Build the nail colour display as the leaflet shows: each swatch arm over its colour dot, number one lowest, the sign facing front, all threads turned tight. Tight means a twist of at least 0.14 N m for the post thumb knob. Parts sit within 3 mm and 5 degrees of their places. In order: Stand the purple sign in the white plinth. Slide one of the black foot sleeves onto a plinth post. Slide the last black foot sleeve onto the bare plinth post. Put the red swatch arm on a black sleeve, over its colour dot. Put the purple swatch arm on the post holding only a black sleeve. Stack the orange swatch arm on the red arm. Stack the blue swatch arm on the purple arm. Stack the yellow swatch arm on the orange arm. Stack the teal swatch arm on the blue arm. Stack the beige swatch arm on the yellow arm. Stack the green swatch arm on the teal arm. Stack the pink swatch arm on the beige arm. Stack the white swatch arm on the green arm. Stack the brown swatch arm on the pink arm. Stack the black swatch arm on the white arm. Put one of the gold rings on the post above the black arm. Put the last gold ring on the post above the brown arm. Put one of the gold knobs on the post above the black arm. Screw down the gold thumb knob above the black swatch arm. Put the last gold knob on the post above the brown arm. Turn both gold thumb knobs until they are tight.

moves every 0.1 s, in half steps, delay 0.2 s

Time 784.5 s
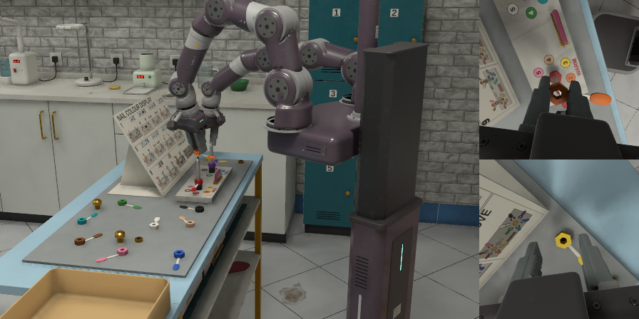C517 R470653781489599513574500567048e529564742 L470630691521595523575500433023e493519656

hold
hold
L499508502500498500500
L499516504500496500500
L499520502
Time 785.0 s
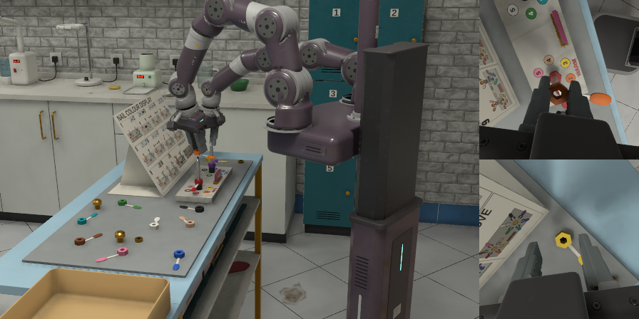C517 R470653781489599513575500567048e529564742 L470630691521595523575500434023e493519656

L502520501
L502522499
L502526499
L501536498
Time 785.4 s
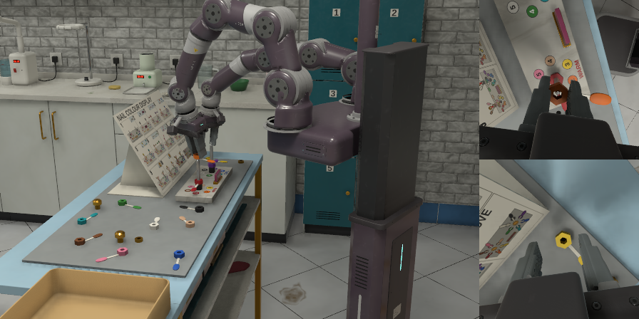C517 R470653781489599513575500567048e529564742 L470635691521595524576500435023e491522657

L501550498
L500554500
L502552499e479538515
L501540498
